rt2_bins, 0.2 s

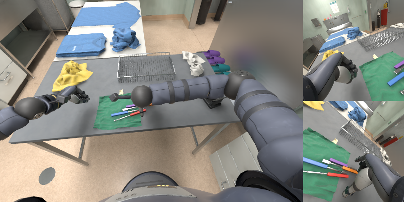R 485 2 912, 0 -1 -100, 100 -8 0, 71, tips 15 -12 123, 15 105 124, 6 44 75, -10 40 67, -21 38 62. L 520 271 938, 19 -37 -91, -98 0 -20, 0, tips 14 -43 123, 22 -52 126, 4 -50 125, -13 -51 122, -27 -53 109. Base. Head -6 54. Camera 123 -7 1438, 58 -6 -81, -10 -99 0

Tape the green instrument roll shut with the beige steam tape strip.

0 128 132 127 128 128 131 120 128 138 128 128 120 129 128 128 128 128 128 128 128 128 127 128 128 128 128 128 128 255 128 128 128 128 128 128 128 128 128 128 128 128 128 128 128 128 128 128 128 128
